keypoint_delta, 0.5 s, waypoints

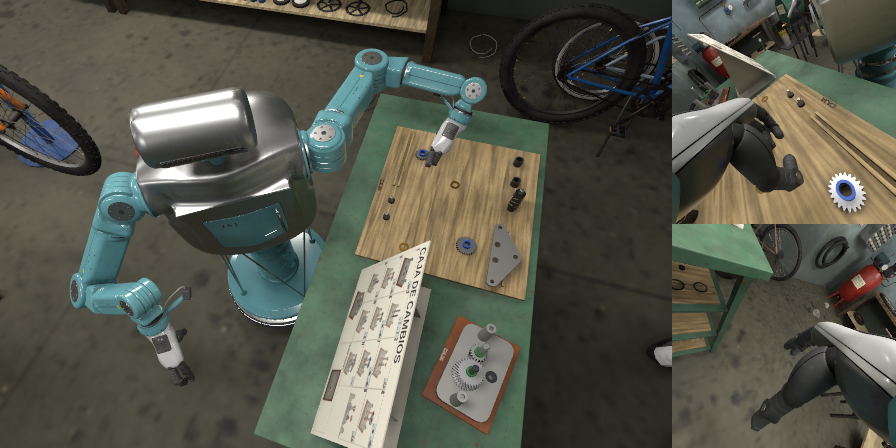R -435 1009 209, -3 100 9, 26 10 -96, 96, tips 15 -12 123, 21 106 124, 4 106 125. L 228 945 754, -19 98 8, 42 1 91, 17, tips 17 -24 107, 17 -70 108, 7 -43 74. Base. Camera 1026, -5 87 49, 100 6 0

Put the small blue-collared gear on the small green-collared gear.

R500500500500500499500500499 L497522561504500501501500512t500499500m500500500 B500500500
